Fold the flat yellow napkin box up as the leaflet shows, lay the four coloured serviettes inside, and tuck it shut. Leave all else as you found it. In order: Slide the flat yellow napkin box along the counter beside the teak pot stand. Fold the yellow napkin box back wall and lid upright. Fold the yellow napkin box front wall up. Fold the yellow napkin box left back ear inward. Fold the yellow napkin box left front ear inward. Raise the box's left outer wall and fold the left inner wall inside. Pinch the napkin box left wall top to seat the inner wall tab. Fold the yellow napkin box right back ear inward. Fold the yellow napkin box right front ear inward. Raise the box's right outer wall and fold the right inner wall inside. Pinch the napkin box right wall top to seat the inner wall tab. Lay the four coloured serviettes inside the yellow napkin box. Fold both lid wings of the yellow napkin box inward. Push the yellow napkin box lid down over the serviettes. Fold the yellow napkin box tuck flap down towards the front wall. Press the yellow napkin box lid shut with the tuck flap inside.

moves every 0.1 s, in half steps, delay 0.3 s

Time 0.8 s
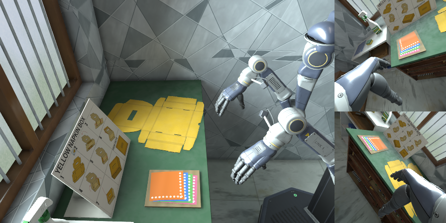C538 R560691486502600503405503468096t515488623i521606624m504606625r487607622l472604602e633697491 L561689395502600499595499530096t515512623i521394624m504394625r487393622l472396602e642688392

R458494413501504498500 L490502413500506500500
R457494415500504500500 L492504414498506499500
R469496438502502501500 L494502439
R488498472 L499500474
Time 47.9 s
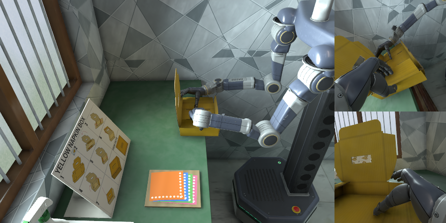C538 R513723549447550432419446524096t529486622i521600626m504607625r488606622l471604602e636709568 L528715495499597526502526403035t515478625i521431625m503426626r488428622l472426609e595699457

Ri500494502l501500500 Lm500502500
Ri501495501
Ri501498500l500501500 Lm500502500
Ri501501500
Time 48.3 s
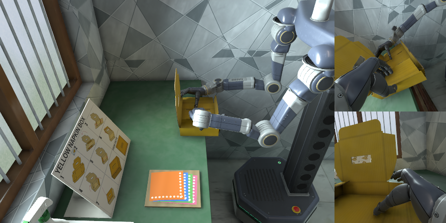C538 R513723549447550432419447524096t529487622i520598626m504607625r488606622l472603602e636709568 L528715495500597526502526403035t515478625i521429625m504427625r488428622l472426609e595699457

Ri501501500 L501504498504498500500i500499500
Ri502501500l500499501 L503502495515494502500
Ri502502499 L503502490527492502500
Rl500498501 L503502490531492502500m500501500
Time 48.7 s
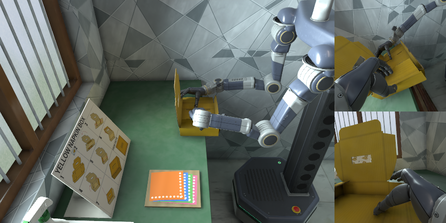C538 R513723549447550432419447524096t529487622i520596627m504607625r488606622l472606601e636709568 L528715495500597526502526403034t515478625i521429625m504428625r488428622l472426609e595699457

Ri502502499 L502502492529494503500
Ri502503500l500498501 L502500492527494502500
Ri502502500l500497502 L502500492527494502500
L501500494526494503500m500499500
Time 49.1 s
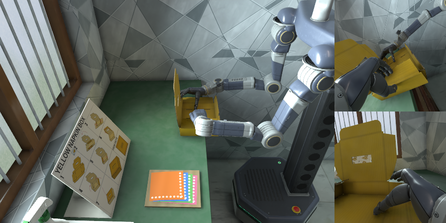C538 R513723549447550432419447524096t529488622i521597626m504607625r488606622l472604602e636709568 L529714494497589546506546411034t515478625i521429625m504429625r488428622l472426609e600702457

Rl500498501 L501500494521496503500
Ri502501499l500499500 L502500497511498502500
Rl499500500
Rt485497498i502500500
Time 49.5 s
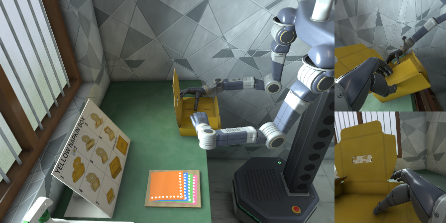C538 R513723549447550432419447524096t529487622i521598626m504607625r488606622l472604603e636709568 L529713493494580560509561421034t515478625i521429625m504429625r488428622l472426609e602703458

L499502502500500500500
Ri501499501l498501499
Ri501498501
Ri502499501 L501502503494502499500
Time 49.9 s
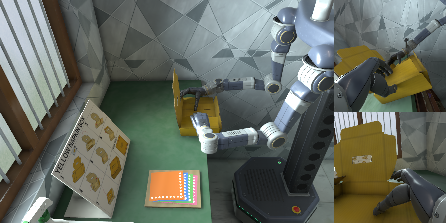C538 R513723549446550432419446524096t529487622i521597626m504607625r488606622l473603603e637709568 L529713493493578562509563423035t515478625i521429625m504429625r488428622l472426609e603703458

Ri502501500 L500504507476504498500
L499508513461508496500
Ri502501499l498502499 L496512514455512497500
Ri502503499 L497516512455512497500i501502500
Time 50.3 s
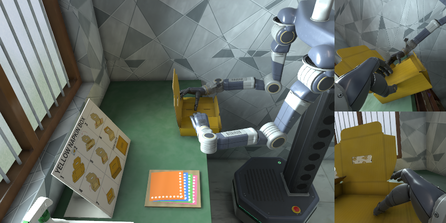C538 R512723549446550432419446524096t529486622i521599626m504607625r488606622l472603603e637709568 L529714493495582556508557418035t515478625i521427625m504429625r488428622l472426609e602703458

Ri502505498 L498516511457506498500i500501500
Ri502507498 L499514509457502498500
Ri502508497 L501512505457500498500m500501500
Ri502508497l501500500 L500512504463498500500
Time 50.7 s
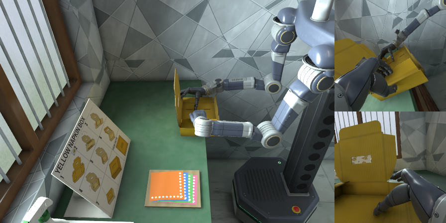C538 R513723549446550432419446524096t528487622i521598627m504607625r488606622l471605602e637709568 L528717495499595530502530405035t515478625i521428625m504427625r488428622l472426609e596700457

R500512496i502507497 L501510503479498500500m500502501
Ri502508497l500499500
Ri502508497l500499501 Lm499501502
Ri502508497l500498501
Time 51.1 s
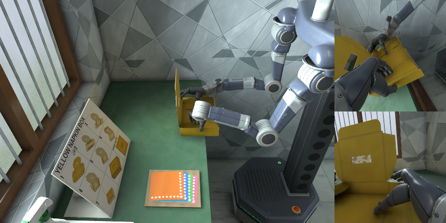C538 R513723549447550432419446524096t528488622i521602626m504607625r488606622l471606601e637709568 L528718496499600503502503400035t515478625i521429625m504429624r488428622l472426609e593698458

Ri502508497
Rl500499500 L500508493504500498500m500500502
Ri501505498l500501500 L501500491515500497500
L500494488524500498500
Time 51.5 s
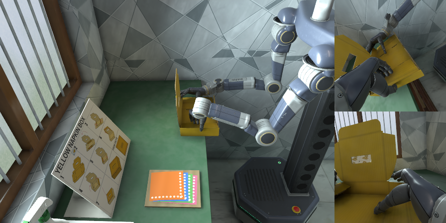C538 R513723549447550431419447524096t528488622i521606624m504607625r488606622l472604602e636709568 L528718496499600502502502400034t515478625i521429625m504429625r488428622l472426609e593698458

Ri500501500 L501492491523500500500
Ri501500500l500498501 L501496494m500499500
Ri500499501 L501502498500500500500
Ri500498501l500499501 L501510503489500498500
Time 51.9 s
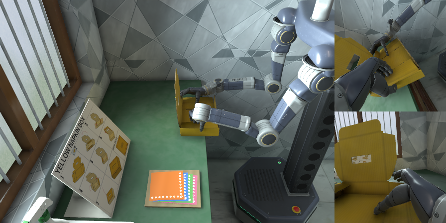C538 R513723549447550431419447524096t528488622i522610623m504607625r488606622l472605602e636709568 L528716494499599517502517401034t515478625i521429625m504429626r488428622l472426609e595699457

Rt485496498 L501518505478500499500
Ri501498501 L501520505475500499500
Ri501498501 L502514501484498500500
Rt486495498i501497501 L501510498494498499500
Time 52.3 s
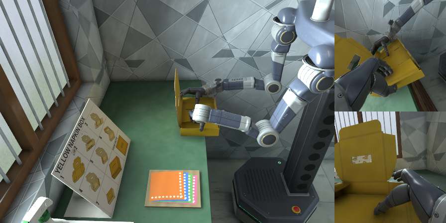C538 R513723549447550431419447524096t528487622i521608623m504607625r488606622l472604602e636709568 L528717495499600509502509400035t515478625i521429625m504429625r488428622l472426609e594699458

Lm500499500
hold
Ri500499500
L499506497497500498500
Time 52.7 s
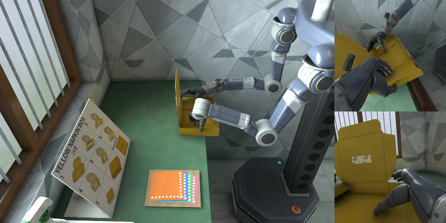C538 R513723549447550432419446524096t528487622i521606624m504607625r488606622l472604602e636709568 L528719495499600502503502400035t515478625i521429625m504429625r488428622l472426609e594698458

L496512500490500497500
Rl501500500 L494520503480498498500m499500501
Rt486494497i500498500 L494522506466498499500
Ri500497501 L499522506457498498500m499500502
Rt486493497i500497501 L501524503460498498500
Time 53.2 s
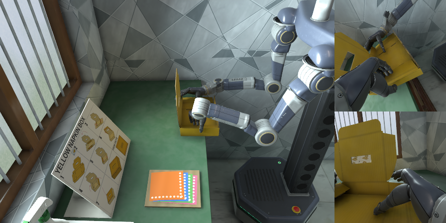C538 R513723549447550432419446524096t528487623i521605624m504607625r488606622l472604602e636709568 L528720495500600497503497400035t515478625i521429625m504428625r488428622l472426609e592698458

Ri500496501 L500522500469500498500m500501501
Rt486494497i500496501l499500500 L501514498482500499500
Rt487494497i500496501 Lm501502500
Rt488494497i500496501
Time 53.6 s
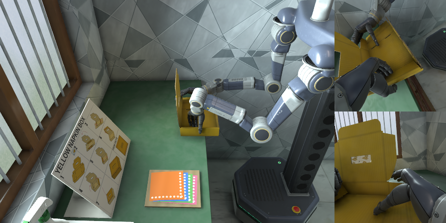C538 R513723549447550432419446524096t528487622i521602625m504607625r488606622l473604602e636709568 L527724495501595469503469405036t515478625i521429625m503427626r488428622l472426609e588695461

Ri500496501 Lm501502499
Rt488495497i500496501
Rt487496498 Lt500495500i500504500m500503499r500504500l500505500
Rt486496498i501497501 Li500505500m500501500r500505500l500506500
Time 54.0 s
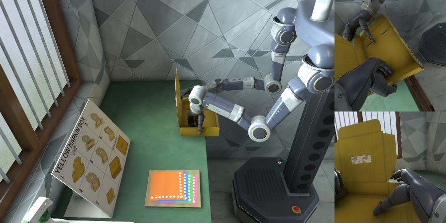C538 R512723549447550432419446524096t529487622i521598626m504607625r488606622l472604602e636709568 L527725495501593464503464407035t515478625i521429625m504428626r488428622l472426609e588695461

Rt483497498 L505500496498500499500t500498500i501500500r500505500
Rt484497498 Lt501492498i500503499m500503499r500502499
Rl499501499 L502500497497500501500r500502499
Rt483497498i501499500 Li499505499m500505499r500503499l500502500
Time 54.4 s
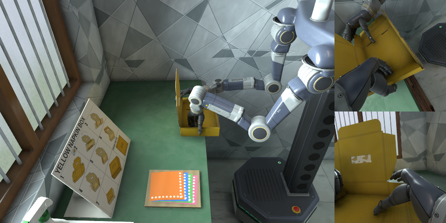C538 R513723549446550432419446524096t529488622i520596627m504607625r488606622l472604602e637709568 L527725495501593464503464407032t515476625i521431626m504428626r487430622l472431609e588695461

Ri501500500 L501498498t500494499i500505499m500506498r500502500
Rt482497498 Lt500493499i500506499
Ri501501500l498502499 L499498497t500492499m500506498r500502499
Rt481496498 L499498497t500492498i499506499m500507498r500503499
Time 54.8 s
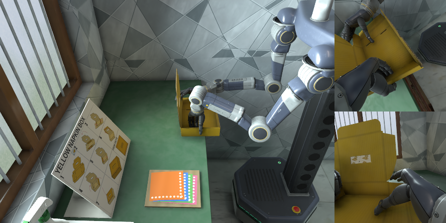C538 R513723548446550432419446524096t527488622i521595627m504607625r488606622l473604603e637709568 L528725494501593463503463407028t515472624i521431625m504428626r487431622l472433609e589695461

Lt500491498i499507499
Rt480496498i501501500 L499496497502500501500t500490497i500508498m500508497
L500496496504500500500t501489497i500508498
Rt479497498i501500500l501500500 L500496496509498501500
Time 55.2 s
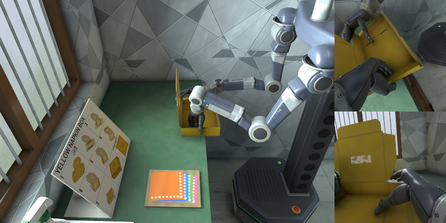C538 R513723548447550432419446524096t527489622i521596627m504607625r488606622l471605602e637709568 L528725494501593463503463407027t515471624i521432625m504428626r487431621l472434609e588695461

Rt479497497i501501500l501499500 L499496495513498501500t501488497i499509498m500509497
Rt478497497 L500496493518500501500
Rt475497497 L500496493518500501500t501487496i500510497m500510496r501504499
Rt475497497i501501500 L500496496511500502500i500511497
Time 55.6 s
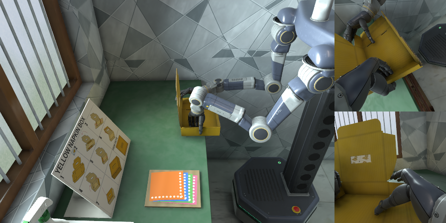C538 R513723549447550431419447524096t526489623i521597627m504607625r488606622l471605602e637709568 L528724494502595468503468405025t515470623i521432625m504429626r487431621l472434609e590696460

Ri501502499 Lt501487496i500512497m501510496
Rt474498496 Lt501486496m501511496
Ri502503499 Lt501485495i499513496m500511495r500504499
Lt501484495m500511495
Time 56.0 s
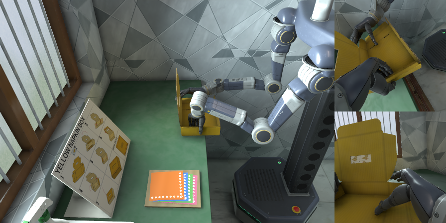C538 R513722548447550431418448524096t525488623i520598626m504607625r488606622l472604602e637709568 L528724493501597477503477403022t515468623i521433625m504429626r488432621l472434609e591697459

Rt473498496 Lt501483494i499514496
Rt475498496 L499496497506500501500
Rt479498496i502500500 L498496496512500503500t501482494i500514496m501512495r500504499
L499496495517500503500t501481493i500515495m501512494
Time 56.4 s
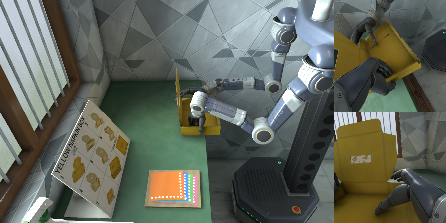C538 R513722548448550431418448524096t525488623i520599626m504607625r488606622l472604602e637709568 L528724493501597477503477403021t515467623i521433625m504430626r488432621l472434609e591697459

Rt480497497i502499500 L500498496516498500500t502477492i500516495m500512496l501503500
Rt481497497 L500498496515498502500t502476491i499517495r500504499
Rt482497497i501498501 L500498496515500502500
Rt483497497i501498501 L499496497509500501500t502474489i499517494m500512496l500502500
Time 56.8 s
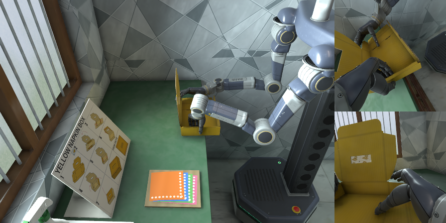C538 R513723548448550431418448524096t526488623i521599626m504607625r488606622l472604602e637709568 L528724493501599488503488401018t515467623i521435625m505433624r487434621l472434609e593698458

Rt484496497
Rt485496498i501500500 Li500518494r501504499l500502500
L500498500
hold
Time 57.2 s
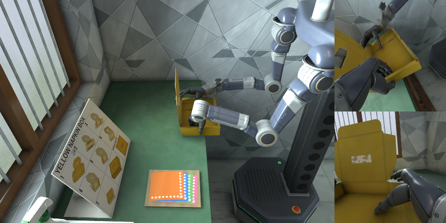C538 R513723549447550431419447524096t527488623i521598626m504607625r488606622l472604602e636709568 L528724493500600495503495400015t515465623i521437625m504435624r487435621l473437609e594699458

Rt485497497i501500500
L501500498506500501500
L501500498512500500500t503474489i498516494m501510496r500502500l500502500
L501498498514500499500
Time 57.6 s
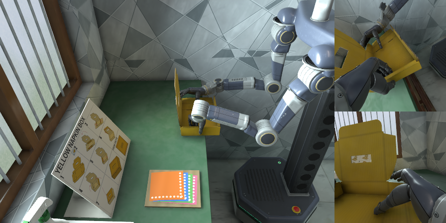C538 R513723549447550431419447524096t528488623i521599626m504607625r488606622l472604602e636709568 L527724493500600495503495400012t515465623i522439625m504438624r488437620l473439609e594699458

Rt484496498 L501498498516500500500
L501498498515500502500r500503499
Ri500499500 L501498498515500502500
L501498498516500500500m500507497l501503499
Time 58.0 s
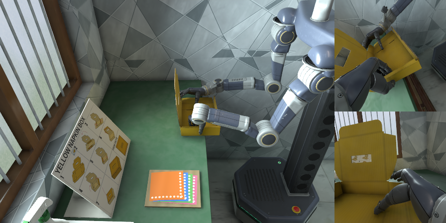C538 R513723548447550431419447524096t528489622i521599626m504607625r488606622l472604602e637709568 L527724492500600503503503400008t515463623i520441625m504439624r488438621l472439609e595699457

L500498500516498500500t502477490r500502500l501504499
Lt502476490i500513494m500507497r500501500
hold
L501498503502500501500r500502500
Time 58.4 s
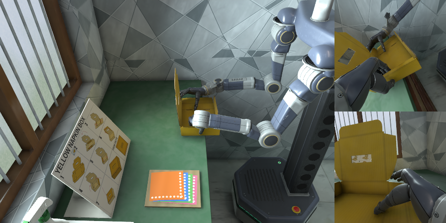C538 R513723549447550431419447524096t528489622i521599626m504607625r488606622l472604602e636709568 L528724492500599515503515401005t515461622i520443624m504441623r488439620l472438609e597700457

Ri501499501
Ri501498501
L500498504497498501500t502481492i500511496m500505498
Ri501498500 L499496509475498499500t501493498i500504499m500502500r500501500l500502500
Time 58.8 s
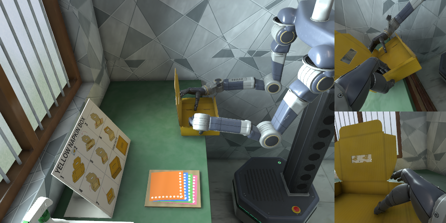C538 R513723549447550431419447524096t528489622i521599626m504607625r488606622l472604602e636709568 L528724492500599517503517401004t515461622i520443624m504441624r488439621l472438610e597700457

Ri501500500 L499492513453500498500t500501500i500499500m500499500r500499500l500499500
L499480509t500502500i500498500m500498500r500497500l500497500
Ri501501500 L501468503499498502500t500502500i500497500m500496500r500496500l500495500
Ri500502499 L502454497515498502500t500501499i500495500m500495500r500495500l500495500
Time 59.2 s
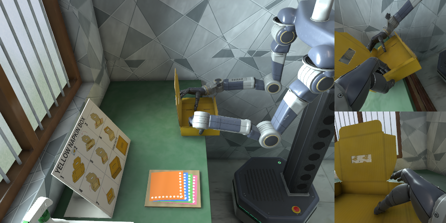C538 R513723549447550431419447524096t528488622i521598626m504607625r488606622l472604602e636709568 L528724492500600504503504400006t515463623i520443624m504441624r488440621l472439610e594699458

Ri500506499 L503448495522500501500t500510500i500490501m500491501r500491500l500491500
Ri500507498 L504468486532500500500t500512501i501491501m500492501r500493501l500492500
Ri500506498 L508496474541500501500t500509501i501493501
L509510468543500502500
